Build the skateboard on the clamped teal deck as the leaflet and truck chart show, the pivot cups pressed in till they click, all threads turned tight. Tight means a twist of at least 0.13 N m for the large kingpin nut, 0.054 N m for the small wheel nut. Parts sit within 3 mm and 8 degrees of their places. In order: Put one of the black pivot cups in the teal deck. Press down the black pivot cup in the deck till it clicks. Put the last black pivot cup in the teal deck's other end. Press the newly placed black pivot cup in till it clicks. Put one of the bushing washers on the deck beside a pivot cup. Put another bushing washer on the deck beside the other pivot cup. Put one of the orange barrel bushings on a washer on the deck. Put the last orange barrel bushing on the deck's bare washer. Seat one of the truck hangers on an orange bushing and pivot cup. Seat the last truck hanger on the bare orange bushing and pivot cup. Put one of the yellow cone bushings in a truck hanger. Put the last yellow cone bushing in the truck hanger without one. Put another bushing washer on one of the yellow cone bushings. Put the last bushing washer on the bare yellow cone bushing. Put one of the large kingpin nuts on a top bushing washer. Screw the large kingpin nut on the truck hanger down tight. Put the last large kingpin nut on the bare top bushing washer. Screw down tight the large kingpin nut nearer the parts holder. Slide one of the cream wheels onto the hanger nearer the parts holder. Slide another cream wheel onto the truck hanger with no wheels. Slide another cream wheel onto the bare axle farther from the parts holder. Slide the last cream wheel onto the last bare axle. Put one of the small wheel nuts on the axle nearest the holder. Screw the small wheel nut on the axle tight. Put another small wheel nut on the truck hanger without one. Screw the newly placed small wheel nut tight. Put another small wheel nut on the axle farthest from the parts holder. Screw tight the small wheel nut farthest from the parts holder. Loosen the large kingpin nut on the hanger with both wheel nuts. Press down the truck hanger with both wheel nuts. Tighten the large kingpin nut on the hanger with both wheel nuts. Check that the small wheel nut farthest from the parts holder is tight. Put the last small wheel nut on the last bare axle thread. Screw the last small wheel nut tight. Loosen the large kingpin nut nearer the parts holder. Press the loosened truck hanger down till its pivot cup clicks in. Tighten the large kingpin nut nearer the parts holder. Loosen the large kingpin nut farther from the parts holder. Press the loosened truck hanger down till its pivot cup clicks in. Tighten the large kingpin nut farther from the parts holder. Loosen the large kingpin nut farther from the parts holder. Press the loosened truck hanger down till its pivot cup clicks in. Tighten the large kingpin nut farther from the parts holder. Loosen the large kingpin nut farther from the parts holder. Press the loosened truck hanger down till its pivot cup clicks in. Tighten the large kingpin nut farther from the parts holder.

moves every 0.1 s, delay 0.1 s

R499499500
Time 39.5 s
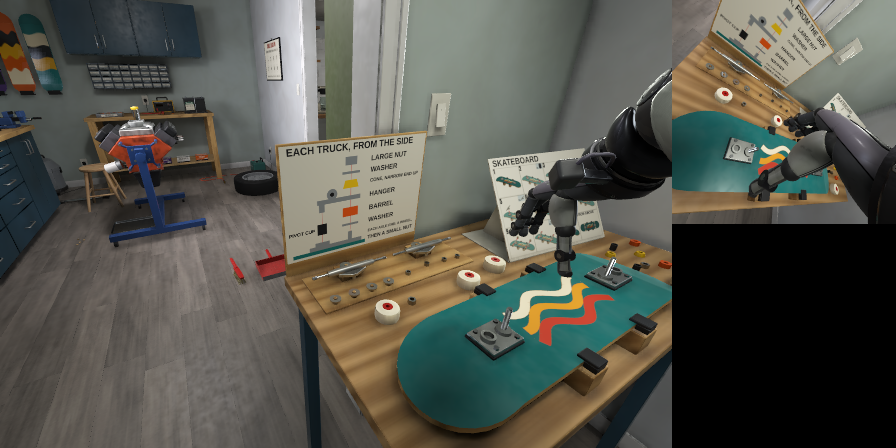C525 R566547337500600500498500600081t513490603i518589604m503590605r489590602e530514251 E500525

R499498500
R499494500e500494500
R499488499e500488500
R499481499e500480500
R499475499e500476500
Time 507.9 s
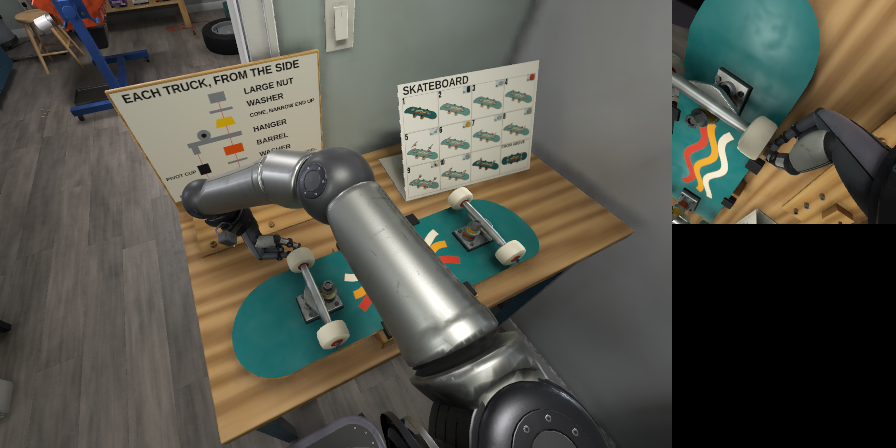C551 R479632338596529505472595487005t513526604i513550606m506538553r492536547e501562314 E475552

R504493500480500546500t500493500i499509499m500500502r500499502e577485524
R505492501475500558500t500496500m500497504r500499504e597498524
R507491502473500563500i499506500m500499506r500500505
R508492503472501565500r500499505
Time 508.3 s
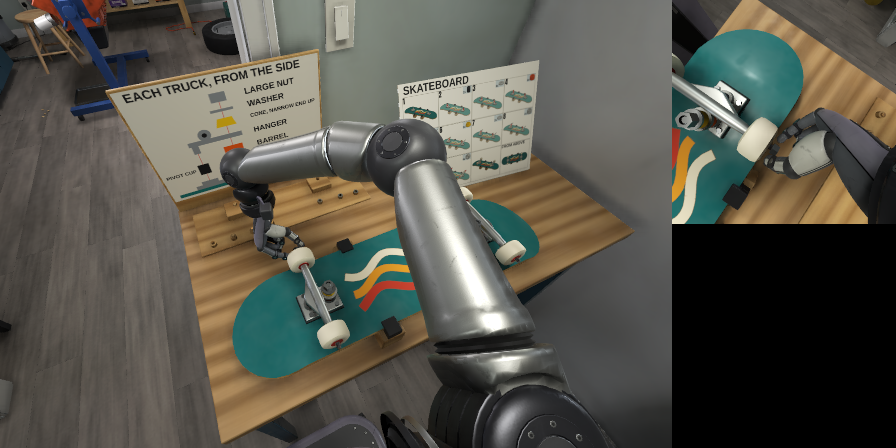C551 R479632338570571494431565468014t513520604i512558605m506536555r492535549e521557321 E475552

R509494504472501565500m500501505r500499505
R509497504471501565500m500499503
R510500505472501565500m500500503
R509503505472501565500r500500501
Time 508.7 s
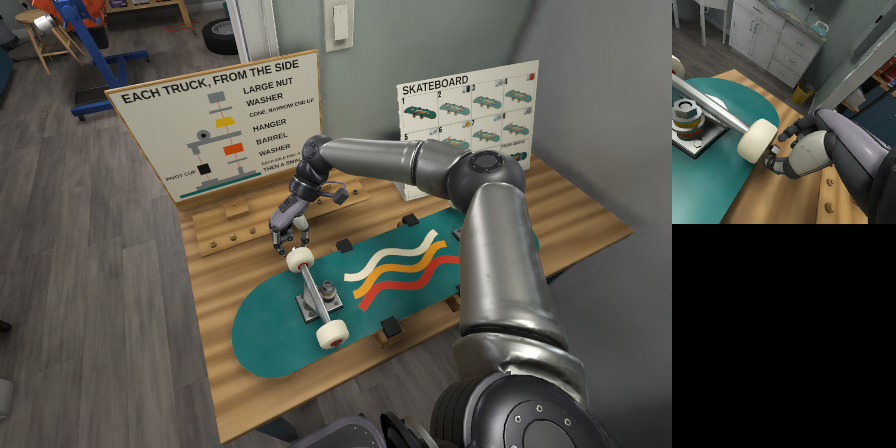C551 R479631338506593464410490458015t513520604i512559605m506536561r492534555e549569323 E475552

R509505505473502562500e502568489
R506504503481502546500m499501501
hold
R501501499496501510500
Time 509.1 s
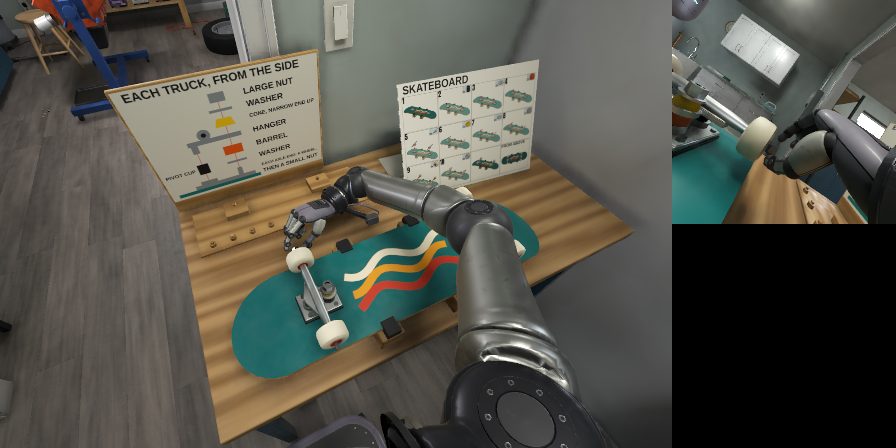C551 R480631339453566442436429471015t513520604i512559605m505536562r492534555e554589319 E475552

hold
hold
Ri500499500
hold
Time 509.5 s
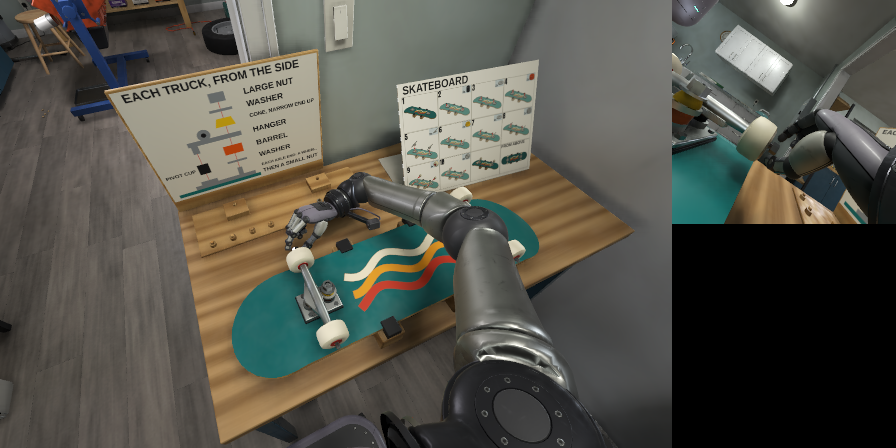C551 R480631339450563440439425473015t513520604i512559605m505537562r492534555e553592319 E475552

hold
R500500498
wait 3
Rt500504500i500496500
R500499500501499499500i500495500
R500499500501499498500t500504500
R500499500501500498500t500504500i501495500
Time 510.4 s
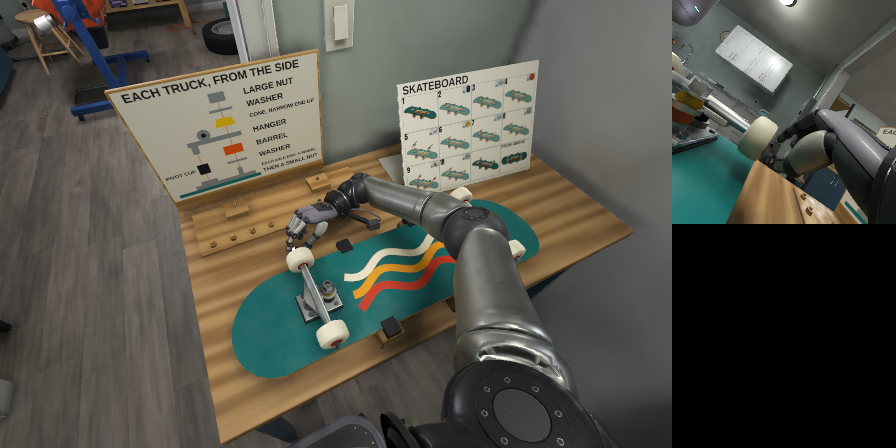C551 R480631339450563440439426473011t513523604i512556605m505537562r492534555e553592319 E475552

R499499499501500498500i501495500
R499499499501500498500t500503500i501495500
R499499499501500498500t500504500i500495500
R499499499502500496500t500504500i500499500
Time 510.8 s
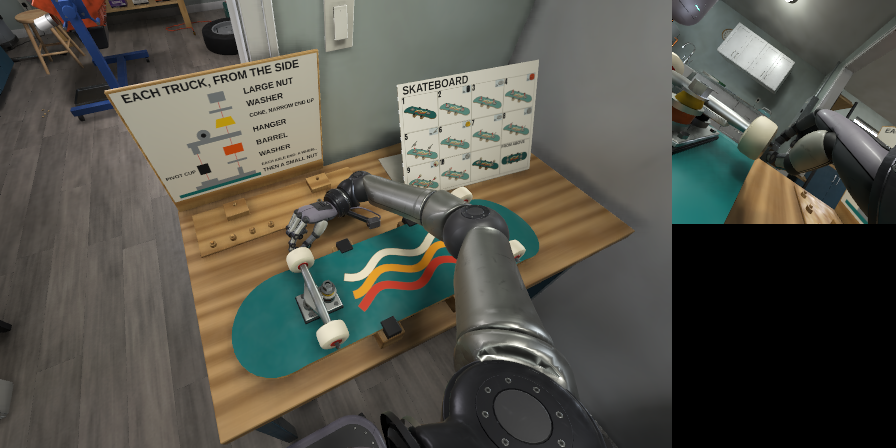C551 R480631339452565441437427472005t513526604i513551606m505537562r492534555e553591319 E475552

R499498498506500487500t500501500i500497499
R497497497510500477500t500505498i501493497m500500499r500500499
R496496497515500467500t501509497i502488496m500500497r500500497
R495497497517500461500t501511496i502488496
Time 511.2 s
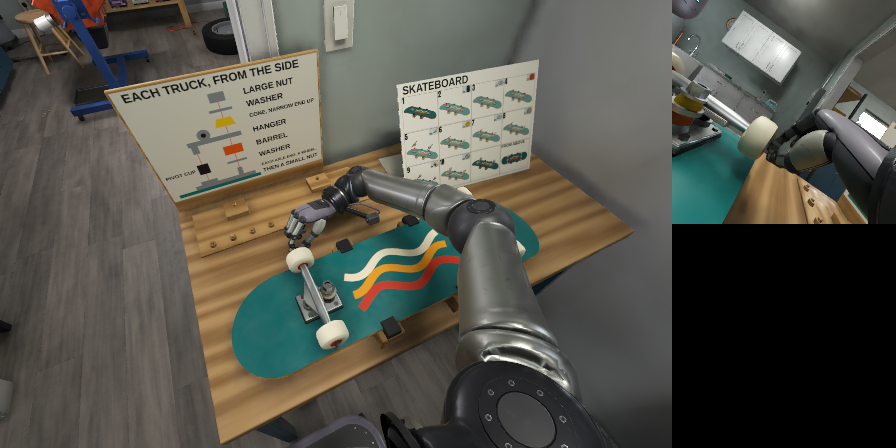C551 R480631339460573444429437468004t513527605i513550605m505537562r492534555e555587319 E475552

R495497497519500458500
R494498496519501458500m500500497r500500498
R494498496520501458500r500500498e475461507
R494499496519500458500r500500498
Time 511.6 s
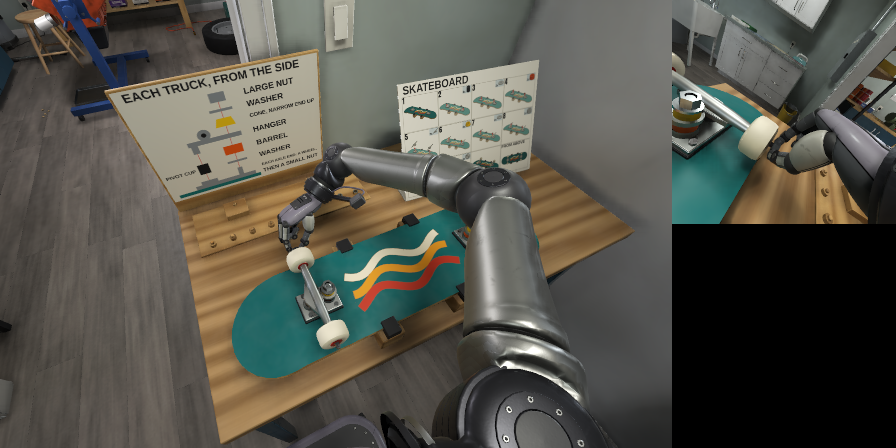C551 R480631339499592461410482459002t513528604i513549605m505537559r492534552e553574322 E475552

R494500496519500457500m500500497r500500498
R494501497519500457500
R494502497520500457500r500500498
R495503497520500457500m500500498r500501498e434482494
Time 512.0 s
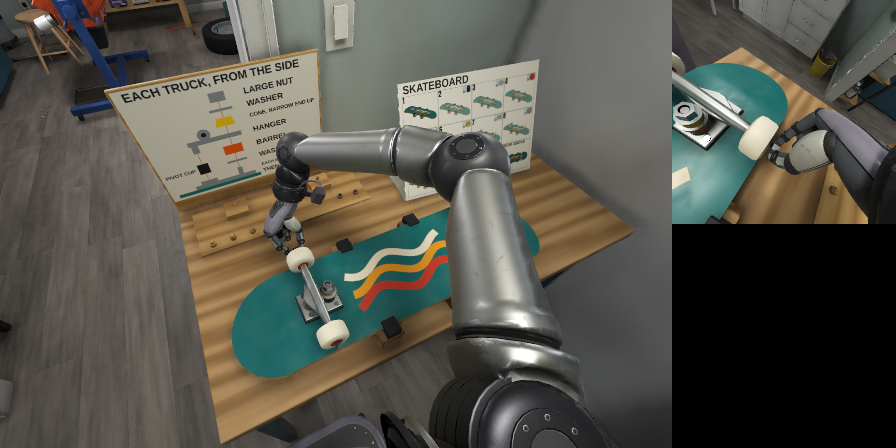C551 R480631338544588482415535461002t513528604i513549605m505537556r492534550e540561323 E475552

R495504497520500458500
R496505497519500458500
R497505497519500458500m500501498r500501499
R497505498518500460500
